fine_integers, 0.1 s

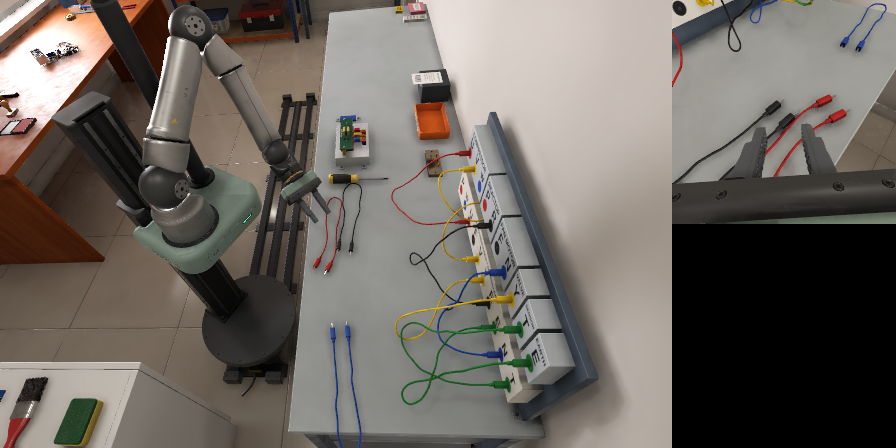R 339 224 889, 78 -24 -57, -30 -96 0, 36. Base. Camera 809 -284 1710, -39 48 -79, 84 53 -10
33869,22437,88886,26365,-3986,13795,3583,0,0,0

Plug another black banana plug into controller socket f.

35112,21953,88486,25485,-5812,13334,2883,1,1,1
